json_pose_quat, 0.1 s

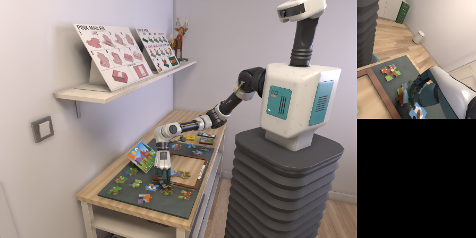R 358 -327 86, 0 0 -100, 42 91 0, 4, tips 15 36 124, 24 54 126, 6 55 125, -10 41 59, -21 41 54. Base. Camera 764 480 742, -47 -81 -36, -87 50 1
{"arm": {"position": [0.358, -0.327, 0.086], "rotation": [0.000, 0.217, 0.976, -0.002], "gripper": 0.004, "thumb": [0.015, 0.036, 0.124], "index": [0.024, 0.054, 0.126], "middle": [0.006, 0.055, 0.125], "ring": [-0.010, 0.041, 0.059], "little": [-0.021, 0.041, 0.054]}, "base": [0.000, 0.000, 0.000]}

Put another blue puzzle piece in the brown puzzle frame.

{"arm": {"position": [0.359, -0.327, 0.086], "rotation": [0.000, 0.218, 0.976, -0.002], "gripper": 0.000, "thumb": [0.016, 0.043, 0.122], "index": [0.023, 0.051, 0.125], "middle": [0.007, 0.052, 0.124]}, "base": [-0.001, 0.000, 0.000]}
